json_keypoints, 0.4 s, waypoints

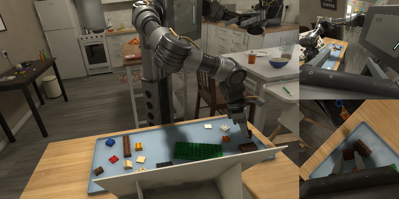R 571 -236 56, 32 10 -94, 32 -95 1, 31. L 376 54 438, -51 -83 -22, -84 54 -6, 110. Camera 743 -934 568, -64 62 -46, 73 68 -10
{"right": {"points": [531.5, -248.2, 168.8, 562.4, -212.5, 55.6, 578.6, -260.4, 56.2]}, "left": {"points": [438.1, 153.7, 463.8, 321.7, 89.0, 434.0, 431.0, 19.2, 441.7]}}

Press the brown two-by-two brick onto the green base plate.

{"right": {"points": [475.9, -359.2, 177.2, 512.0, -326.4, 65.5, 530.9, -363.8, 68.6]}, "left": {"points": [437.4, 152.8, 464.2, 321.1, 88.1, 434.1, 430.4, 18.3, 441.9]}}
